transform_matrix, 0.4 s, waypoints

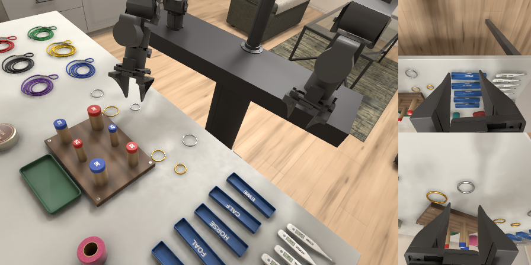R 443 -146 48, 46 19 -87, -38 92 0, 46. L 318 290 163, 24 -2 -97, 5 100 -1, 48. Camera 853 284 574, -60 -28 -75, -56 81 14
right matrix: -0.800 -0.380 0.463 0.443 -0.329 0.925 0.191 -0.146 -0.501 0.001 -0.865 0.048; gripper: 0.046
left matrix: -0.970 0.046 0.237 0.318 0.043 0.999 -0.017 0.290 -0.238 -0.007 -0.971 0.163; gripper: 0.048

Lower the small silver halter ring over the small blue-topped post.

right matrix: -0.805 -0.380 0.456 0.438 -0.330 0.925 0.188 -0.148 -0.493 0.001 -0.870 0.014
left matrix: -0.970 0.046 0.239 0.318 0.043 0.999 -0.016 0.290 -0.239 -0.006 -0.971 0.163
